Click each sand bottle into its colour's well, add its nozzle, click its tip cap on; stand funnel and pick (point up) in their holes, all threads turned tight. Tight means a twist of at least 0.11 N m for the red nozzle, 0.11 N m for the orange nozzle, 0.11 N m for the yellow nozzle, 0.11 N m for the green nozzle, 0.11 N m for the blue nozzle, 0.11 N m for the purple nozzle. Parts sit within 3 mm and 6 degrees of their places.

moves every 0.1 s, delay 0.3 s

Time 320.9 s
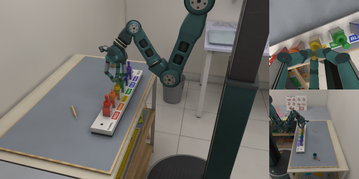C532 R480639493494600497592507539008t500488652i511506652m488507652e541632489

R500513501i469483475m530482476
R499514501i469483475m529483477
R499514501t500523485
hold
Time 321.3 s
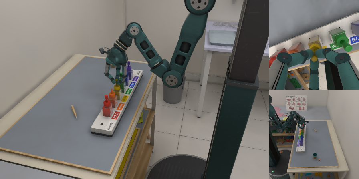C532 R480641493493600497592508539005t500490651i510506651m490506650e544632488

hold
R499508501
R500504501
R499501501
R499499501
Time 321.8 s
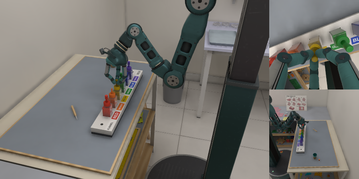C532 R480642493492600497592508539005t500490650i510506651m490506650e544632488

hold
hold
R500499501
R500498501
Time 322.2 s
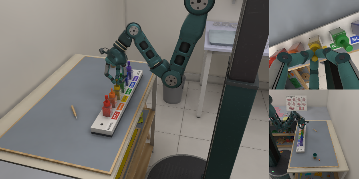C532 R480641493494600497592506539005t500490650i510506652m490506651e543632488

hold
hold
Rt500512494i483490490m516491490
R500499501t500499500i499500500m501500500
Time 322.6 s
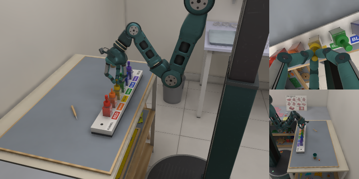C532 R480641493494600497592506539006t500490651i510506652m490506651e543632488

Ri501500500m499500500
R499498501t500499499i501501499m499501499
R498489501t500499499i501501499m499500499
R495480503499501501500t500498499i502501499m499501499
R480478516498507502500t500492501i507504500m494503500
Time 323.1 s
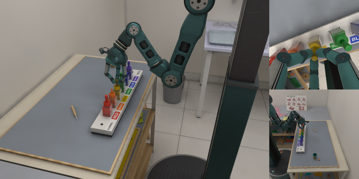C532 R480641493494600497592507539010t500488652i512507653m488507652e542632488

R464484533497514502500i507504501
R456492547497519502500t500493501m495503501
R457499555497520502500t500497501
R462503560497521502500t500498501
